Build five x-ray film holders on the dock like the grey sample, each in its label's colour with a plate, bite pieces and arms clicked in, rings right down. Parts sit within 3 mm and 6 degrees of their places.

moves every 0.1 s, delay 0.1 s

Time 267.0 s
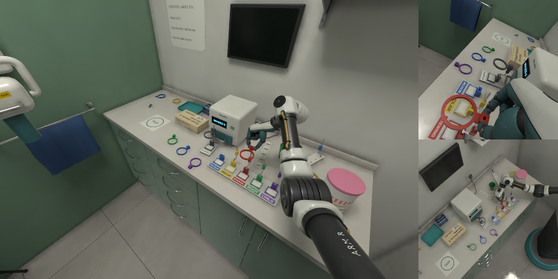C540 R548624386483597482425499566004t515532624i516558626m507545563r489543556l478542551e558593305

R499503499
R499504498t503511497
R499505498
R498505498
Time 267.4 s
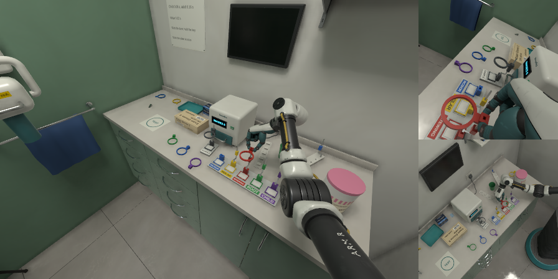C540 R548626386483597482425499566005t516532624i516558626m507545563r489543556l478542551e558594305

R498504499
R498504499
R498504499
R498505498
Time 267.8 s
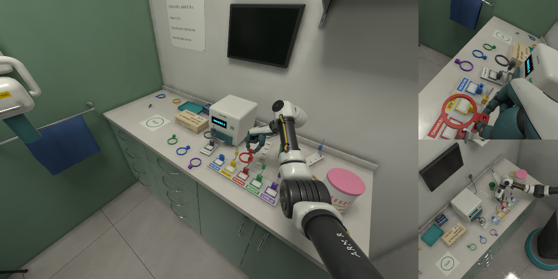C540 R548629386483597482425499566005t516532624i516558626m507545563r489543556l478542551e558594305

R498505498
R498505499t501511497
R498504499
R498504499
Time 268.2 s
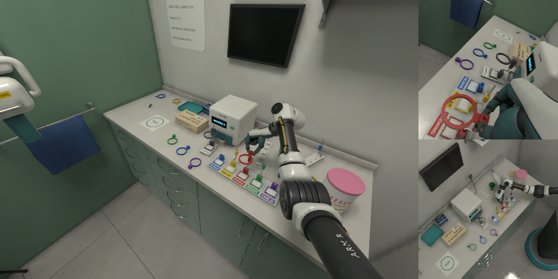C540 R548632386483597482425499566005t516532624i516558625m507545563r489543556l478542551e558595305

R499504499
R499504499
R498504498
R498504498
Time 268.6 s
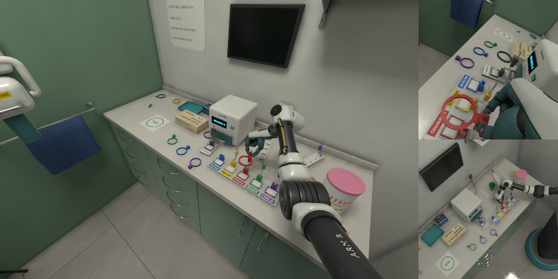C540 R548634386483597482425499566005t516532624i516558625m507545563r489543556l478542551e558595304

R499504499
R499505499
R498503499
hold
